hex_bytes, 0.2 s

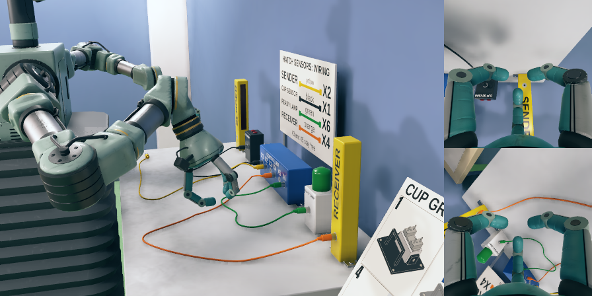R -8 388 986, 42 90 -11, -56 36 74, 34, tips 0 -25 133, 21 12 132, -21 12 133. L -128 440 1787, 52 85 10, -58 27 77, 33, tips 0 24 132, 21 -12 133, -21 -12 133. Base. Camera 530, -1 27 96, 100 3 0

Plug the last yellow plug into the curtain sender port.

800800800800800800C3880080080080080080080080080095A9587B36D694E611C5F800800800800800800800800800800800800
